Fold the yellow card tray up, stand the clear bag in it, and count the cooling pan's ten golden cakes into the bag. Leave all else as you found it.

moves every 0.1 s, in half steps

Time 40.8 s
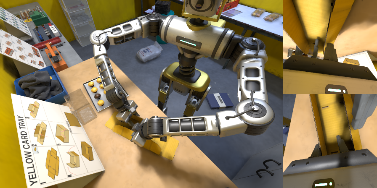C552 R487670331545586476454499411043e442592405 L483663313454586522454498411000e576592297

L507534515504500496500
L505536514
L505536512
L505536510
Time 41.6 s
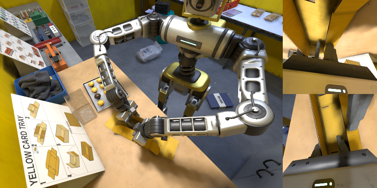C552 R487670331545586476453499411043e442592405 L484665314453586522454498411000e576594297

R500526502
R500522500 L503536508
R500520500
hold
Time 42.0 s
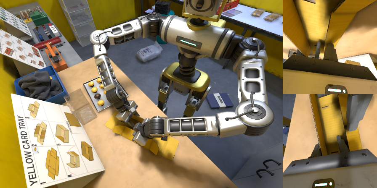C552 R487670331544586476453500412044e442591405 L484666315454586522454499411000e576594297

hold
hold
hold
L502530504
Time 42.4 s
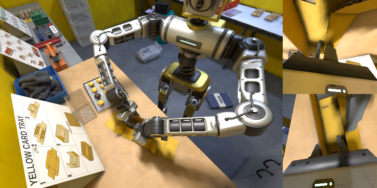C552 R487670331545586476453500412044e443591405 L484666315454586523454499411000e576594297

hold
hold
R500516500 L500520502
L500518502
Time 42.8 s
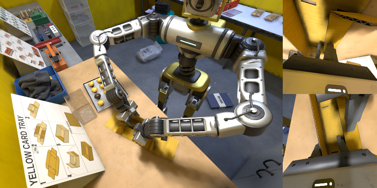C552 R487670331545586476453500412044e443591405 L484667315455586523454500411000e576594297

hold
hold
L500514500
L498500496
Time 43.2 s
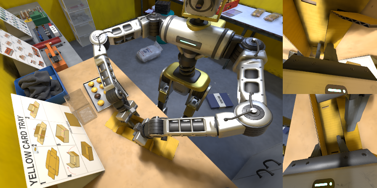C552 R487670331545586477453500412044e443591405 L484667315455586523454500411000e576594297

L499482488
L500474476498500500500
L504474466496500502500
L511476455494500504500
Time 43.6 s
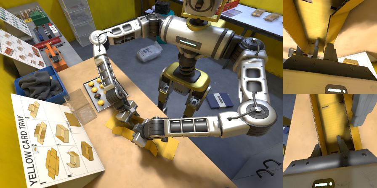C552 R487670331545586477453500411044e443591405 L484662311455586522454498411000e578592296

L520484447
L535508432
L546534419502500498500
L543548423500500500500
